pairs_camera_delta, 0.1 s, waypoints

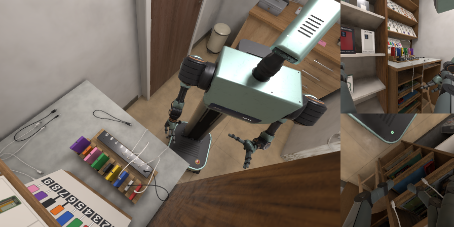R -24 155 1244, -28 73 62, 41 68 -61, 65, tips 0 -16 146, 12 104 128, -12 29 147. L 394 219 967, -91 11 -40, -29 -86 42, 126, tips 0 96 132, 12 -103 128, -12 -103 128. Base. Camera 1848, 12 -42 -90

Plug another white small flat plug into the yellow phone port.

R: position x=+1 y=+1 z=+3 rotation rx=-2.3 ry=+8.2 rz=+5.0 grip=+1 thumb thumb_x=+0 thumb_y=+1 thumb_z=+0 index index_x=+0 index_y=+0 index_z=+0 middle middle_x=+0 middle_y=+1 middle_z=+1 | L: position x=+0 y=+0 z=+0 rotation rx=+0.0 ry=+0.0 rz=+0.0 thumb thumb_x=+0 thumb_y=+0 thumb_z=+0 index index_x=+0 index_y=+0 index_z=+0 middle middle_x=+0 middle_y=+0 middle_z=+0 | base forward=+0 left=+0 turn_left=+0.0
